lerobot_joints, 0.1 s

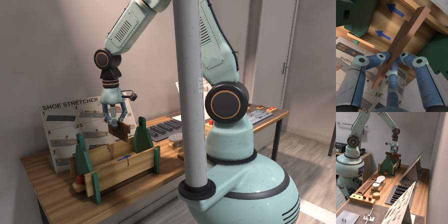R joints -27 14 117 -5 45 -59, 363 181 213, 0 -2 -100, 0 100 -2, 2, tips 0 -13 146, 7 5 144, -3 5 145. Torso joints 299. Base. Camera -367 546 510, 72 -63 -30, -66 -75 -1
{"j1.pos": -27.0, "j2.pos": 13.6, "j3.pos": 117.2, "j4.pos": -5.4, "j5.pos": 44.7, "j6.pos": -59.1, "grip.pos": 2, "thumb_x.pos": 0.0, "thumb_y.pos": -12.9, "thumb_z.pos": 146.1, "index_x.pos": 6.5, "index_y.pos": 5.0, "index_z.pos": 143.7, "middle_x.pos": -3.5, "middle_y.pos": 5.0, "middle_z.pos": 145.0, "t1.pos": 298.9, "forward.pos": 0.0, "left.pos": 0.0, "turn_left.pos": 0.0}

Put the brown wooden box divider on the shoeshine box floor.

{"j1.pos": -31.1, "j2.pos": 14.4, "j3.pos": 120.6, "j4.pos": -5.6, "j5.pos": 40.7, "j6.pos": -54.7, "grip.pos": 16, "thumb_x.pos": 0.0, "thumb_y.pos": 11.1, "thumb_z.pos": 131.1, "index_x.pos": -18.2, "index_y.pos": -10.1, "index_z.pos": 122.9, "middle_x.pos": 22.3, "middle_y.pos": -13.2, "middle_z.pos": 120.2, "t1.pos": 299.0, "forward.pos": 0.0, "left.pos": 0.0, "turn_left.pos": 0.0}
